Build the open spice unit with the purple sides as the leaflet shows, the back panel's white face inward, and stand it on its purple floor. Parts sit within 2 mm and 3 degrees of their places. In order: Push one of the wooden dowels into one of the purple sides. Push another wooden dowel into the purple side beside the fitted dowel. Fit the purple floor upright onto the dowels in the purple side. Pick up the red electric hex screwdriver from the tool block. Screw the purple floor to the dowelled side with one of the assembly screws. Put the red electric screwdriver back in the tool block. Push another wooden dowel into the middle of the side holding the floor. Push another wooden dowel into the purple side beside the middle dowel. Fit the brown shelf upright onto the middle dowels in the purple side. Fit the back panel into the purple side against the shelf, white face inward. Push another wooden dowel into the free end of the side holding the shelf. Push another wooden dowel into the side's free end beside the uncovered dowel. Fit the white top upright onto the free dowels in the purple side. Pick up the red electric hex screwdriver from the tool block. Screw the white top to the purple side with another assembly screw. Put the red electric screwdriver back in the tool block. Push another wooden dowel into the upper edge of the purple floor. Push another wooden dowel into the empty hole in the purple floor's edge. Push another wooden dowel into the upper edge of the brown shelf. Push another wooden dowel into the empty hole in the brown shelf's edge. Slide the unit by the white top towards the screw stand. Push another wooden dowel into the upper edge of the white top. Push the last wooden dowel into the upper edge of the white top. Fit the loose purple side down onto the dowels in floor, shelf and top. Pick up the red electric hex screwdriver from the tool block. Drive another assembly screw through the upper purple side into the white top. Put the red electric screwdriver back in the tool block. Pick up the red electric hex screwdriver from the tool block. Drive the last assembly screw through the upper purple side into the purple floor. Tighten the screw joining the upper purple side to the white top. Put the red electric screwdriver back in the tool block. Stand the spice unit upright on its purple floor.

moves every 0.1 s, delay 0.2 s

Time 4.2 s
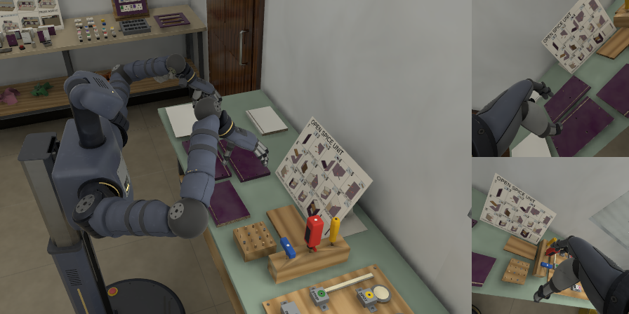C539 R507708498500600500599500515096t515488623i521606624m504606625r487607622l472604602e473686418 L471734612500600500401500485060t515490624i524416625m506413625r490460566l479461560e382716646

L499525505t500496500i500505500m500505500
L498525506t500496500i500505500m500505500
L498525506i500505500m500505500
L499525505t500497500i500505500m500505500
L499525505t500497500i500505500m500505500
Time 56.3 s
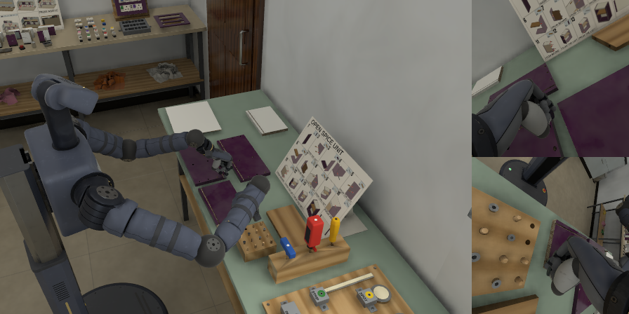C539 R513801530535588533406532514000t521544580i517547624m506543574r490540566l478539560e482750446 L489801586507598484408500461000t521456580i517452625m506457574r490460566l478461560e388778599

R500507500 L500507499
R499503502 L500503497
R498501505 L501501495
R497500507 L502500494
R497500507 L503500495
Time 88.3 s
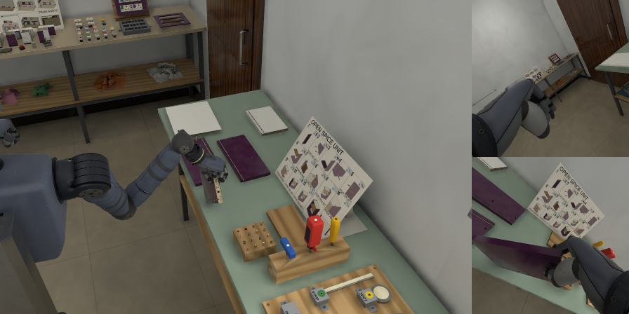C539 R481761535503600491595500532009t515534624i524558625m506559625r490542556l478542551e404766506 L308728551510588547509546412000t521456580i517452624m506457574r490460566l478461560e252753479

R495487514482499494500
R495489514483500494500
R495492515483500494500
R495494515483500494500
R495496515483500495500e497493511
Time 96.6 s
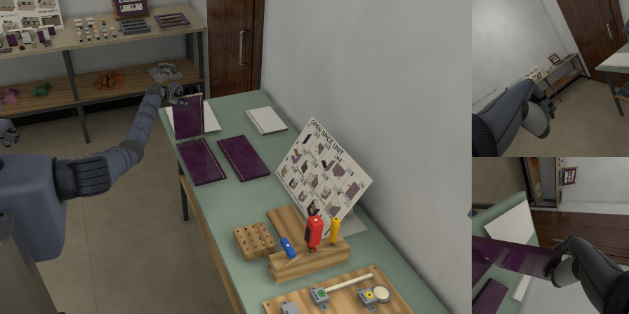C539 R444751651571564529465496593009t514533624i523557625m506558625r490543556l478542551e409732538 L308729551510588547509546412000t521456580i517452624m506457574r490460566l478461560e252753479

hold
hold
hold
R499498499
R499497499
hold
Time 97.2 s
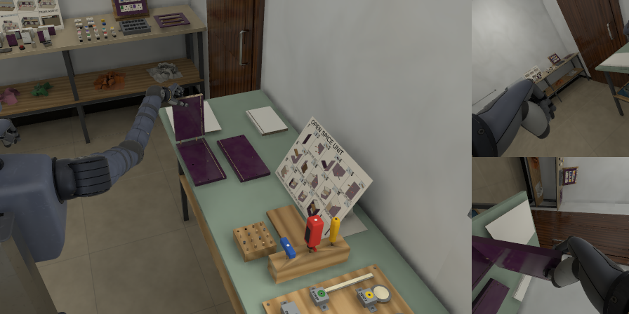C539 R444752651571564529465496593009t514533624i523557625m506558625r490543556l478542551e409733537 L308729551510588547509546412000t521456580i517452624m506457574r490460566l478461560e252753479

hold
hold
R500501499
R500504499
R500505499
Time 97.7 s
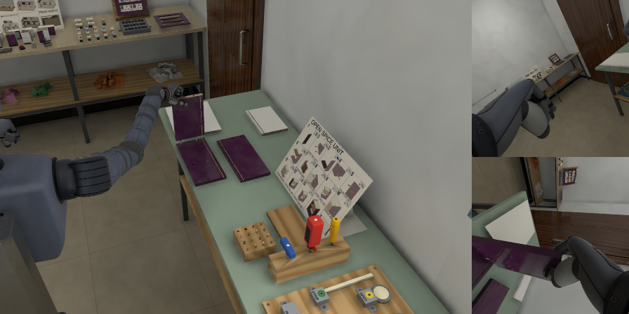C539 R444752651571564529465496593009t514533624i523557625m506558625r490543556l478542551e409733537 L308729551510588547509546412000t521456580i517452624m506457574r490460566l478461560e252753479

R500503499
R500503499
R500503499
R500505499
R500507500
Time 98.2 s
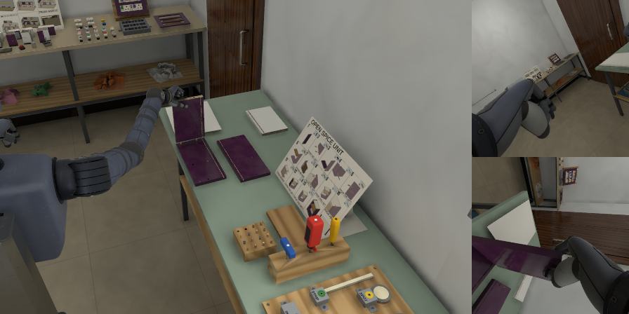C539 R444754651571564530465496593009t514533624i523557625m506558625r490543556l478542551e409734537 L308729551510588547509546412000t521456580i517452624m506457574r490460566l478461560e252753479

hold
R500505500
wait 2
R500510498
R499515497498500501500
R499519497497500501500
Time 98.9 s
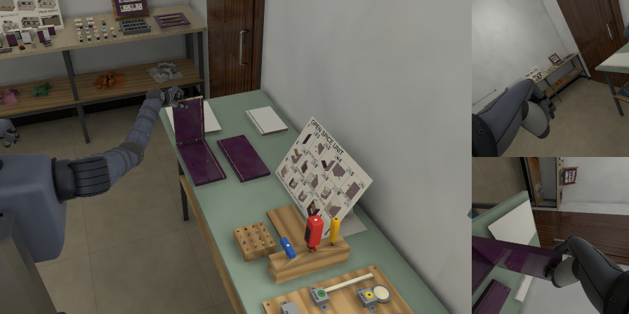C539 R444755651571563530465495593009t514534624i523557625m506558625r490543556l478542551e409734537 L308728550510588547509546412000t521456580i517452624m506457574r490460566l478461560e252753479

R499522496496500501500
R499525495
R498529495495500502500t509547471i496474487m499477486
R498532494494501502500
R498535494494501502500
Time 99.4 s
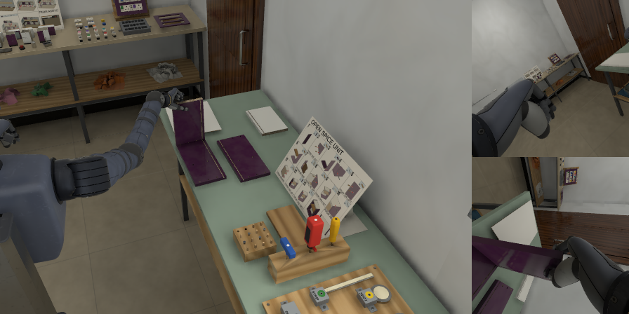C539 R444758650571563530465496593009t512534623i523557625m505559625r490543556l478542551e409735536 L307728550510587547509547412000t521456580i517452624m506457574r490460566l478461560e252753478

R498539493493500502500
R499540494493500502500
R499543494492500502500
R499548493491500503500
R499551492490500503500
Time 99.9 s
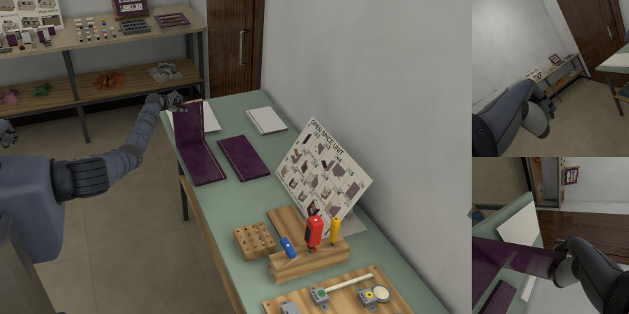C539 R443761649571564529465496594008t504536622i522559626m506560625r490543556l478542551e409735536 L307728549511587548509547412000t521456580i517452624m506457574r490460566l478461560e252753478

R499555492
R499556492
hold
hold
R503507507499500500500 L504503508
hold
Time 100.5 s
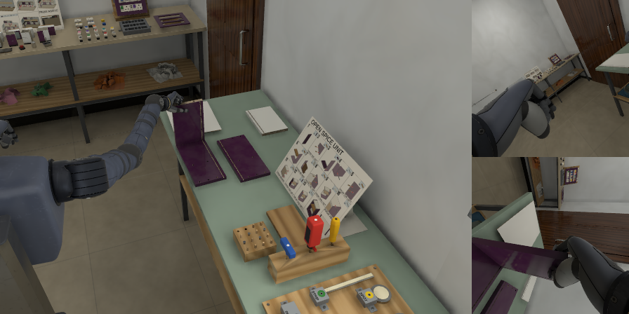C539 R443761649570565529466495594008t504536622i522559626m506560625r490544556l478542551e409735536 L307728549511587548509547412000t521456580i517452624m506457574r490460566l478461560e252753478

hold
hold
hold
hold
hold
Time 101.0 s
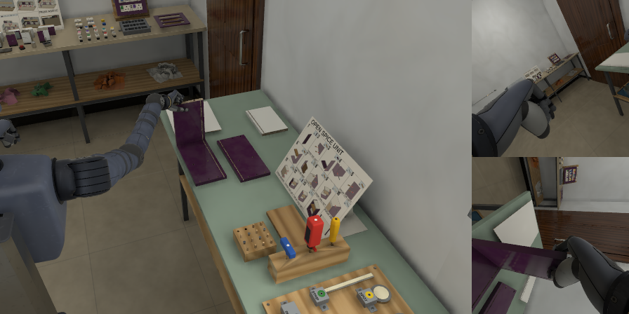C539 R443760650571564529466494594008t506536622i522559626m507560625r490543556l478542551e409736536 L308729550510588547509547412000t521456580i517452624m506457574r490460566l478461560e252753479

Rt511535483i497479491m498481490
Rt504513496i499493497m499493497
Rt500499500i501501500m500501500
Rt502498500i504502500m501502500
Rt502498500i501503500m501503500
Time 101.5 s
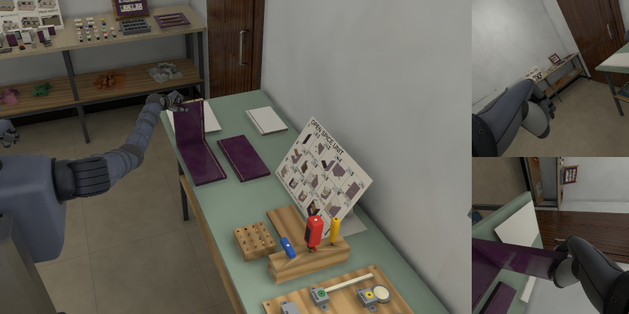C539 R443761650571564529466495594009t504535622i518559626m506560625r490543556l478542551e409735536 L307728550510588547509547412000t521456580i517452624m506457574r490460566l478461560e252753478

Rt502497500i500504500m500504500
Rt506488501i501511500m500511500r500498505l501498503
Rt508489502m500508500l500499503
Rt507493502i502506500m500505500r500498510l501498506
Rt504499501l500499503
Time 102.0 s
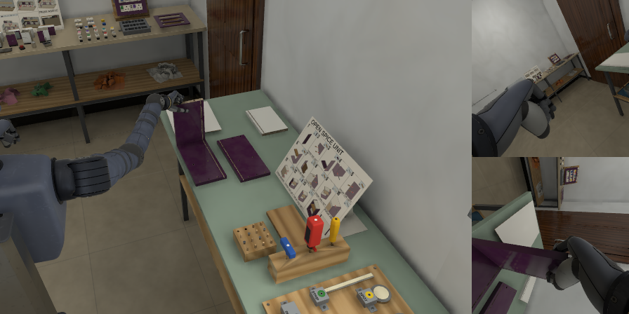C539 R443761650571564529466495594021t507529623i522565626m507566625r490543556l478542551e409735536 L308729550510588547509547412000t521456580i517452624m506457574r490460566l478461560e252753478

R500507500t502501500r500499507l500500502
R492500497r500500508l500500502
R483492494t501500500r500500508
R477484492r500501506
R477480491500500500500r501500500l501500501
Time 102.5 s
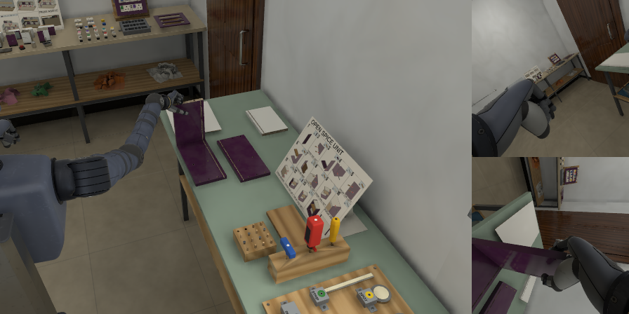C539 R442760649570565529466495594033t514523624i524571626m507571625r490540566l478540557e408736536 L308729550510588547509547412000t521456580i517452624m506457574r490460566l478461560e252753478

R486486493r500501497
R495496497l500500501
Rr500500497l500499501
hold
hold
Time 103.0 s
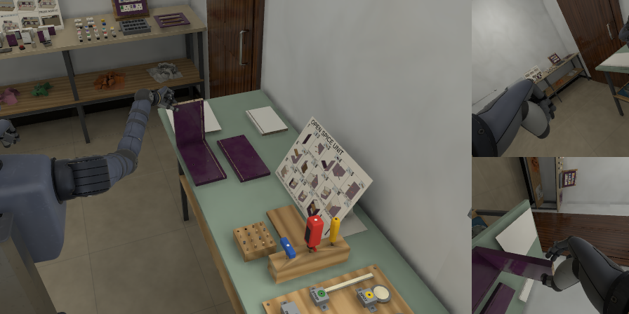C539 R433753646570565529465495594034t514522624i524571626m507571625r490541569l479540559e404740534 L307729550510588547509546412000t521456580i517452624m506457574r490460566l478461560e252753478

Rr500500499
R500496499
R500483500
R501470500
R501462500
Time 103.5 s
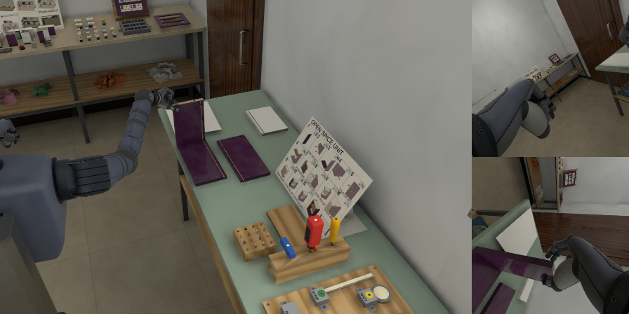C539 R434753646570565529466496594034t514522624i524571626m507571625r490541567l479539559e404740534 L308729550510588547509546412000t521456580i517452624m506457574r490460566l478461560e252753478

R500461500
R499460500
R500464499
R500478499
R500493500
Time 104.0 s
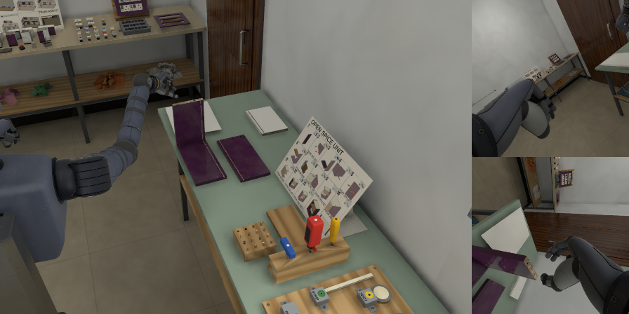C539 R434735647570565529465496594034t514522624i524571626m507571625r490541567l479539559e403732538 L308729551510588547509546412000t521456580i517452624m506457574r490460566l478461560e252753478

hold
hold
hold
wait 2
R500501500
hold
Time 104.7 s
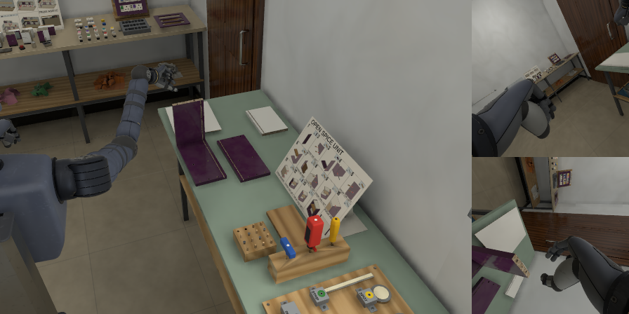C539 R434729647570565529466496594034t514522624i524571626m507571625r490541567l479539559e403730539 L308729551510588547509546412000t521456580i517452624m506457574r490460566l478461560e252753478

hold
hold
B501500497
B505500487
B511500473
R503502501 B517499459
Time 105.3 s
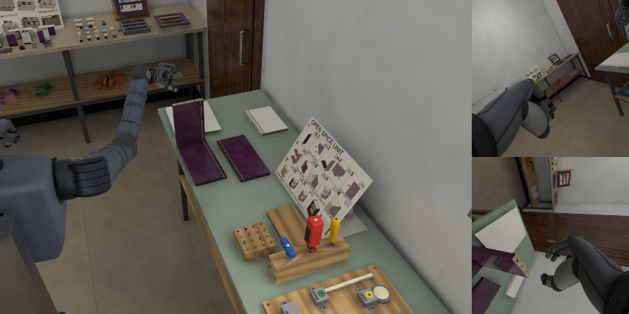C539 R434729647570565529466496594034t514522624i524571626m507571625r490541567l479539559e404730539 L308729551510588547509546412000t521456580i517452624m506457574r490460566l478461560e252753479

R504503502 L502501504 B522499448
L503501503 B526499439
R502501501 B528498433
R501500499 B530498427
L501499499 B531498426
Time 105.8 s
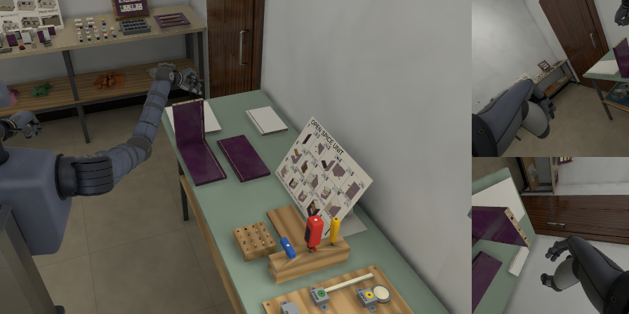C539 R465729640574565517481496598034t514522624i524571626m507571625r490541567l479539559e418730539 L325729566518588545494546412000t521456580i517452624m506457574r490460566l478461560e259753503

B531498427
B529498430
B526498437
B523499446
B518499457
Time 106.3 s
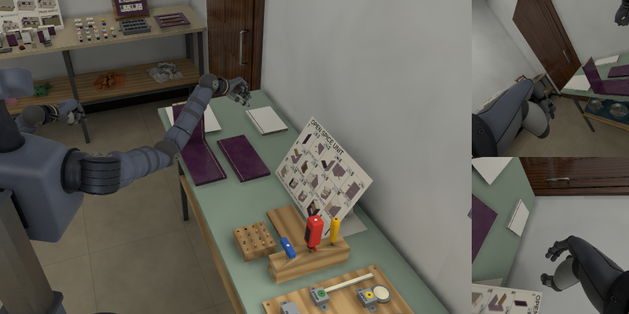C539 R516730617576565496508496600034t514522624i524571626m507571625r490541567l479539559e443730533 L361729584529588538471546416000t521456580i517452624m506457574r490460566l478461560e280753542

R498498500 B513499469
L497499499 B507499482
R497498500
R496498500
R497498500
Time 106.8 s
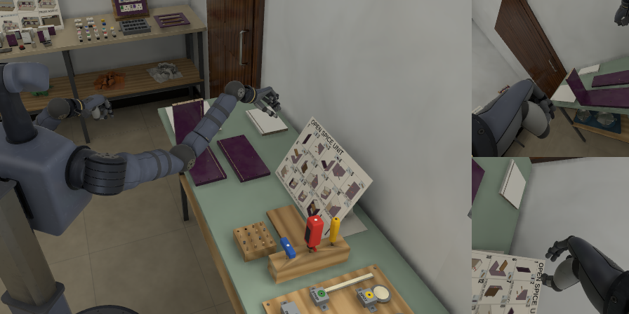C539 R539730600574565485523496597034t514522624i524571626m507571625r490541567l479539559e455730527 L381729590534588534459546422000t521456580i517452624m506457574r490460566l478461560e295753560

L499500500
hold
hold
hold
hold
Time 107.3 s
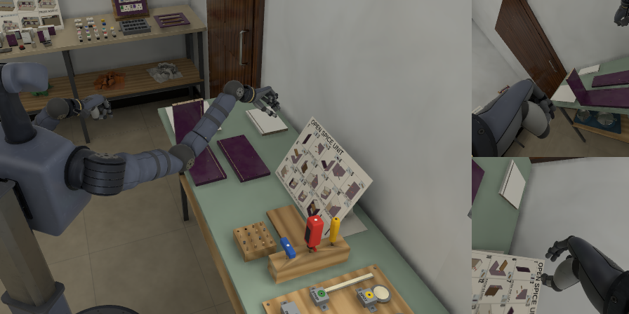C539 R538729601575565485523496597034t514522624i524571626m507571625r490541567l479539559e454730528 L380729590535588534459546422000t521456580i517452624m506457574r490460566l478461560e294753560

hold
Rt500497501i500504501m499502501
Rt500487502i499515502m499510502r500498511l500500502
Rt500476501i498527501m499522502r498509537l501500523
Rt501471498i497527498m498527500r496541553l498521545
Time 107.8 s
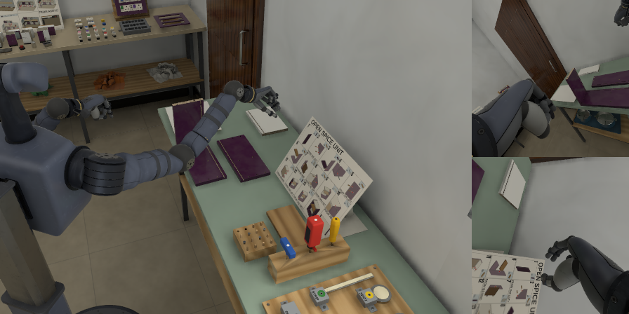C539 R538729600575565485523496597035t514522624i524572626m507572625r490541567l479539559e454730528 L380729590535588534459546422000t521456580i517452624m506457574r490460566l478461560e295753560

Rt501477497i498519496m498525498r497559543l492555542
Rr499552518l492560522
Rr501531501l495545499
Rr501515498l500519494
R500500499500501500500t500503501i500499500m500497500r500499499l501495502
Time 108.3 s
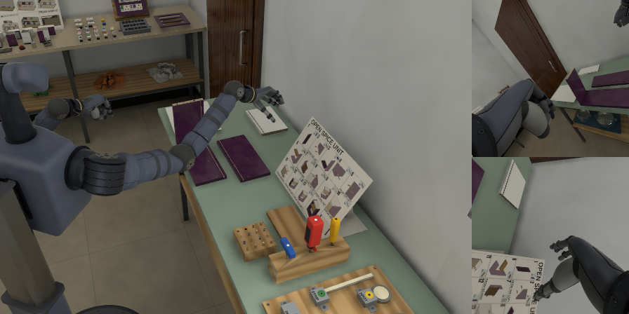C539 R538729600575565485523496597096t515489623i521602625m504604626r487592624l473585609e454730528 L380729590535588534459546422000t521456580i517452624m506457574r490460566l478461560e295753560

R502501489503506500500t500511501i500490500m500488500r500490499
R505502477507513501500t500516501m500488500l500492504
R507502471508517501500t500513500i500493499m500488500r500489500l500495502
R508502470508517501500t500507500i500497499m500499500r500496500l500499500
R508502470508517501500t500512500i500494500m500494500r500494500l500497501
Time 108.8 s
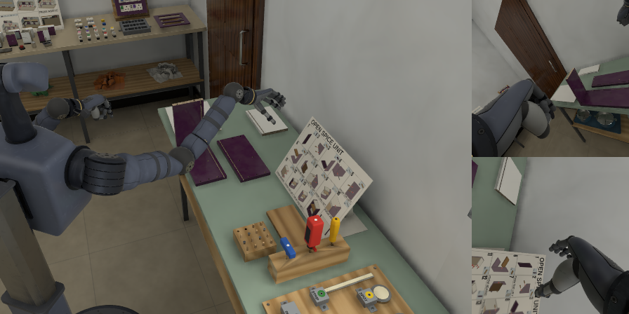C539 R540730596573566482532491594082t515498625i521593626m504596625r488595621l472593608e454733526 L380729590535588534459546422000t521456580i517452624m506457574r490460566l478461560e295753560

R508502470508517501500t500503500i500498500m500497500r500498500
R507502471508517501500i500497500m500495500r500498500
R507502470507517501500i500499500m500497500r500499500
R508502470507518500500
R508502470508518500500
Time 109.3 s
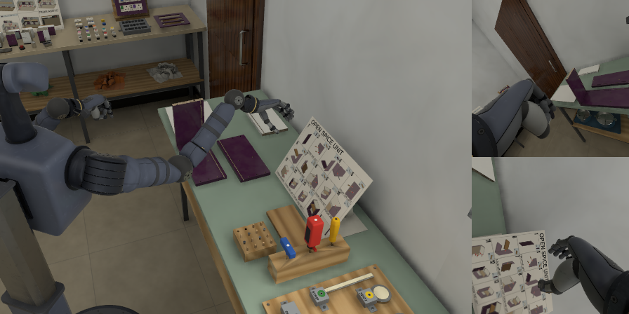C539 R543731581564571472557480579064t515509624i521588626m504589625r488588621l473588610e452738523 L380729590535588534459546422000t521456580i517452624m506457574r490460566l478461560e295753560

R508502470508517501500
R508502470508517501500
R508502470508517501500
R508502470508517501500
R508501470508517501500
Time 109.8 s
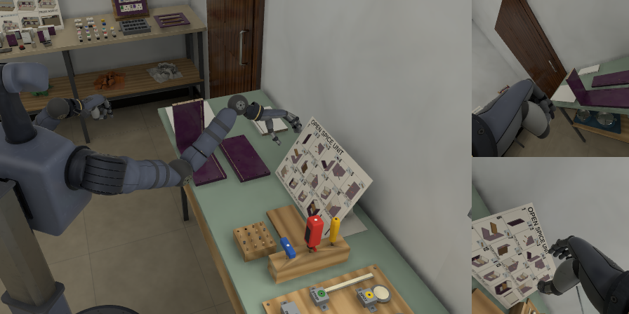C539 R548733563551578463581470550065t515507624i521587626m504587625r488588621l472588610e452741521 L380729590535588534459546422000t521456580i517452624m506457574r490460566l478461560e295753560

R507502470507517501500
R507502470508517501500
R508502469508517501500
R508501469508517501500
R508501469508517501500
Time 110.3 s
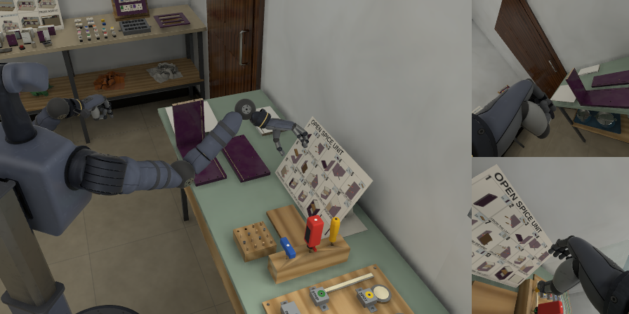C539 R551734548539584461592467521065t515507624i521587626m504587625r488587621l472588610e455741520 L380729590535588534459546422000t521456580i517452624m506457574r490460566l478461560e295753560

R508502469508517501500
R508502469507517501500
R508502469507517501500
R508502469508517501500
R508502469508517501500
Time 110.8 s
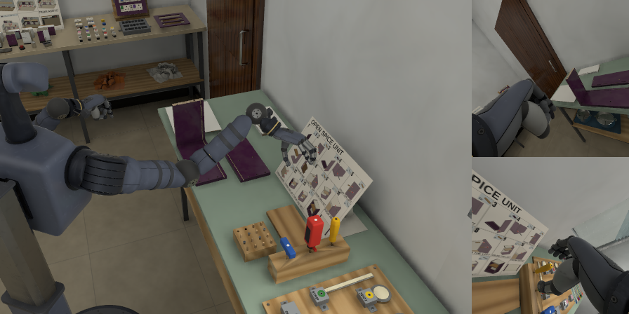C539 R556735530524591465593468482065t515507624i521587626m504587625r488587621l472588610e459738518 L380729590535588534459546422000t521456580i517452624m506457574r490460566l478461560e295753560

R507502469508517501500
R507502469508517501500
R508502469508517501500
R508502468508517501500
R507502468508517501500
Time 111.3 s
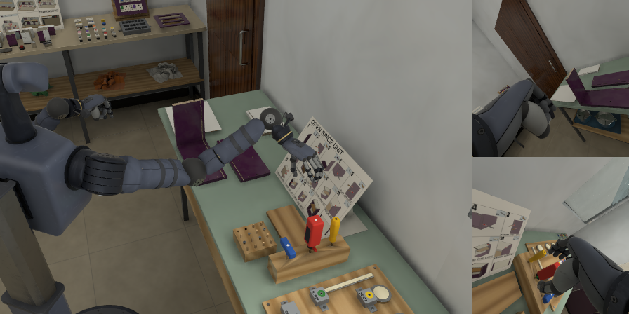C539 R559737513512596473583476449065t515507624i521587626m504587625r488587621l472588610e466734515 L380729590535588534459546422000t521456580i517452624m506457574r490460566l478461560e294753560

R507502468508517501500
R507502468508517501500
R507502468508517501500
R507502469508517500500
R507503468508517500500
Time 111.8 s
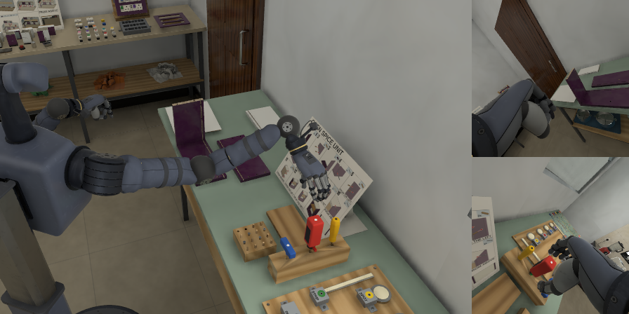C539 R563738496504599486562487423065t515507624i521587626m504587625r488587621l472588610e474727510 L380729590535588534459546422000t521456580i517452624m506457574r490460566l478461560e294753560

R507505469507516501500
R505513477505511501500
R502520488503506500500
R501516496
R500506500500501500500
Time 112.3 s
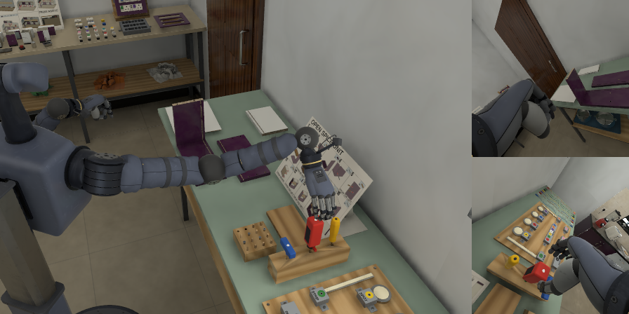C539 R567742481500600499538499407065t515507624i521587626m504587625r488588621l472588610e481721502 L380729589535588534459546422000t521456580i517452624m506457574r490460566l478461560e294753560

hold
hold
hold
R500500500
hold
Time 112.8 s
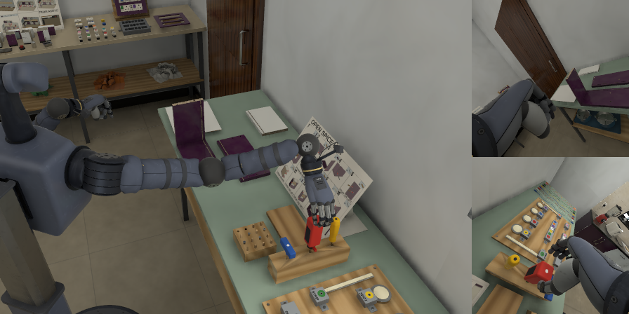C539 R567746480500600500535500406065t515507624i521587626m504587625r488587621l472588610e481722501 L380729590535588534459546422000t521456580i517452624m506457574r490460566l478461560e294753560

hold
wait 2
R498513500
R497526500
R498530500
R499528500
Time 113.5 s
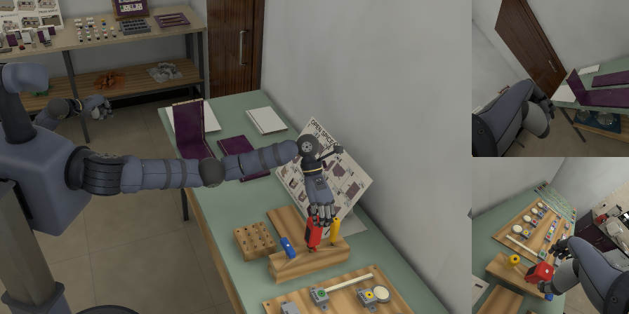C539 R567748480500600500535500406065t515507624i521587626m504587625r488588621l472588610e481724501 L380729589535588534459546422000t521456580i517452624m506457574r490460566l478461560e294753560

R499528500
R499526500
R500515500
R500505500
hold
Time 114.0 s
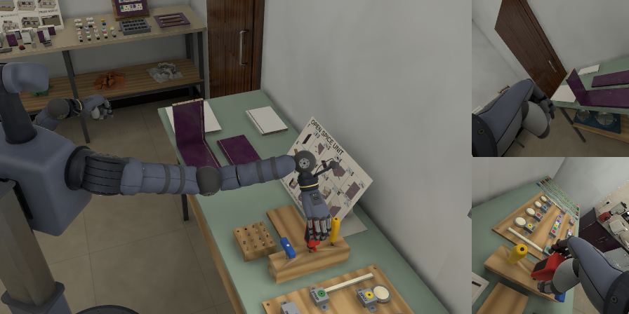C539 R566763480500600500535500406065t515507624i521587626m504587625r488587621l472588610e478731500 L380729589535588534459546422000t521456580i517452624m506457574r490460566l478461560e295753560

Rt500505500i500496500m500496500r500496500l500499499
Rm500495500r500495500l500498499
Rt500505500i500496500m500495500r500495500l500499499
Rt500505500i500495500m500495500r500495500
Rt500504500i500495500m500495500r500495500l500497500
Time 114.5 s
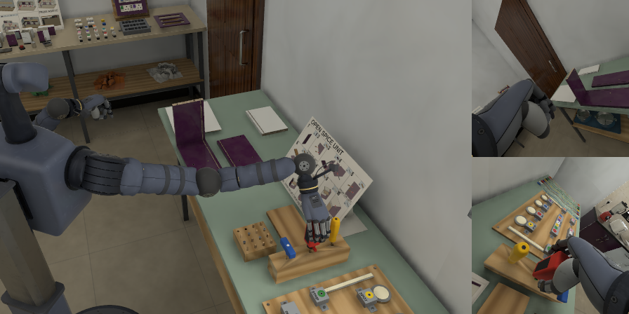C539 R566765480500600500535500406058t515510624i521584626m504584625r488584621l473586610e478731499 L380729590535588534459546422000t521456580i517452624m506457574r490460566l478461560e294753560

Rt500504500i500495500m500495500r500495500l500495500
Rt500504500i500495500m500495500r500495500l500495500
Ri500495500m500495500r500495500l500496500
Rt500504500i500495500m500495500r500495500l500495500
Rt499504500i500494500m500495500r500495500l500495500
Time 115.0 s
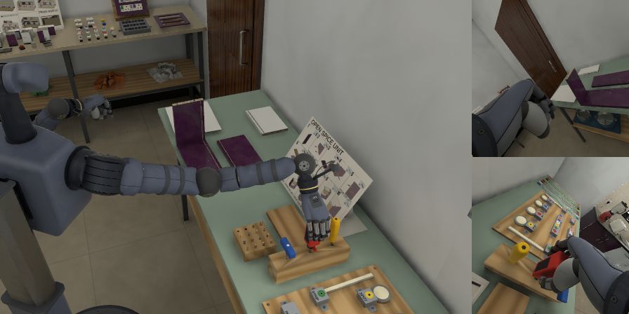C539 R566765480500600500535500406045t515516624i521577626m504576625r488577621l473581609e478731499 L380729590535588534459546422000t521456580i517452624m506457574r490460566l478461560e294753560

Ri500494500m500499500r500495500l500496500
Rt500509499i500495499m500497499r500495500l500493500
Rt503530492i500486496m500493497r500497499
Rt505548480i499477492m500487495r500494498
R500498500t506551475i499473490m500486495r500493498
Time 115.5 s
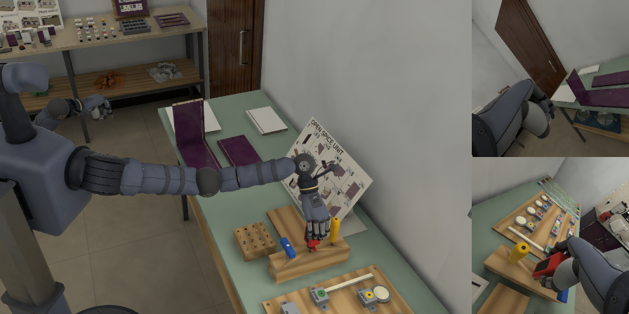C539 R566765480500600500535500406039t515518625i521571626m504572626r488571622l472574609e478731499 L380729589535588534459546422000t521456580i517452624m506457574r490460566l478461560e295753560

R500491500t505551475i499470489m501484495l500498500
R500480499m501483495l500497500
R499468499i501468489
R499459499500500500500t502549475
R499455500e507478506
